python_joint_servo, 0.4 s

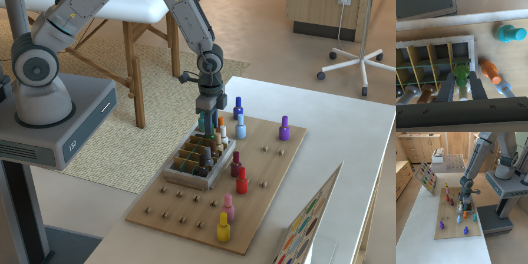R joints -35 43 -9 114 15 24 21, 465 214 89, 0 0 -100, 10 100 0, 27. Torso joints 532. Base. Camera 897 -1148 1043, -27 78 -56, 95 31 -3
arm.servo_j([-0.613, 0.746, -0.155, 1.992, 0.253, 0.424, 0.366])
arm.gripper.move(0.027)
torso.move(0.532)
base.move(0.000, 0.000, 0.000)

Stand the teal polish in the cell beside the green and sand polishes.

arm.servo_j([-0.619, 0.715, -0.164, 2.000, 0.247, 0.445, 0.371])
